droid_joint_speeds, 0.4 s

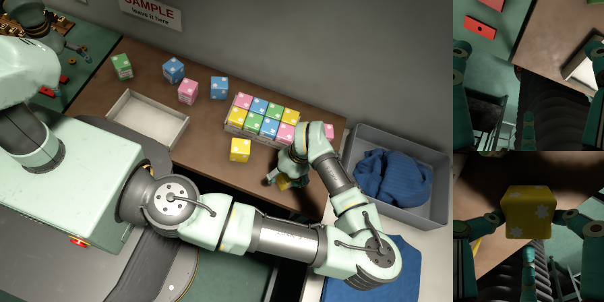R joints 91 88 -101 126 -126 98 -6, 322 -431 74, 0 0 -100, -96 -27 0, 61, tips 0 -39 147, 33 20 147, -32 19 146. L joints 106 68 -99 136 -117 109 -2, 336 297 165, 0 0 -100, 83 -56 0, 142, tips 0 82 146, 71 -41 147, -71 -41 146. Torso joints 393. Base. Camera -80 -315 907, 44 8 -90, 36 -93 9

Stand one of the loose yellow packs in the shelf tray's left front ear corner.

[0.23, -0.08, 0.29, 0.11, 0.06, 0.56, -0.26, 0.60, 0.000, 0.002, 0.000, -0.003, -0.002, 0.001, 0.000, 0.000, 0.000, 0.00, 0.00, 0.00, 0.00, 0.00, 0.00, 0.00, 0.00, 0.000, 0.000, 0.000, 0.000, 0.000, 0.000, 0.000, 0.000, 0.000, 0.000, 0.000, 0.000, 0.000]
